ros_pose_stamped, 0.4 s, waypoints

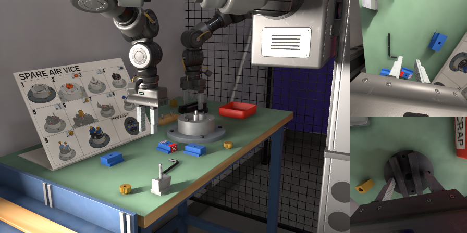R 532 -309 29, 0 0 -100, -96 29 0, 76. L 396 269 107, 1 0 -100, 99 -10 0, 32. Base. Camera -156 1120 427, 46 -84 -27, -88 -47 -2
right_pose: {position: {x: 0.5321, y: -0.3091, z: 0.0286}, orientation: {x: 0.597, y: -0.802, z: 0.000, w: 0.002}}
right_gripper: {position: 0.0759}
left_pose: {position: {x: 0.3961, y: 0.2694, z: 0.1068}, orientation: {x: 0.742, y: 0.670, z: 0.003, w: 0.001}}
left_gripper: {position: 0.0325}
base: {forward: 0.0000, left: 0.0000, turn_left: 0.000}

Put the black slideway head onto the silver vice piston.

right_pose: {position: {x: 0.5324, y: -0.3087, z: 0.0270}, orientation: {x: 0.603, y: -0.798, z: 0.000, w: 0.001}}
right_gripper: {position: 0.0419}
left_pose: {position: {x: 0.3957, y: 0.2694, z: 0.1069}, orientation: {x: 0.742, y: 0.670, z: 0.001, w: 0.001}}
base: {forward: 0.0000, left: 0.0000, turn_left: 0.001}
